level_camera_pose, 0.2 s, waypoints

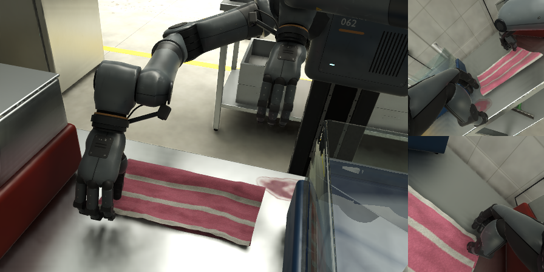R -143 480 440, -1 100 0, -19 0 -98, 32, tips 17 23 123, 26 71 125, 6 71 125, -15 71 121. L 155 359 603, -2 100 -7, 26 7 96, 59, tips 17 -9 124, 27 -84 125, 6 -85 124, -16 -85 121. Camera 1386, 4 58 81, 100 -6 0
R464620360499600500481500402032t500500500i500500500m500500500r500500500 L539590401498600493526507596059t500500500i500500500m500500500r500500500

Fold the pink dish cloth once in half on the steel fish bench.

R465620360499600500481500402032m500499500 L539590401498600493526507596060
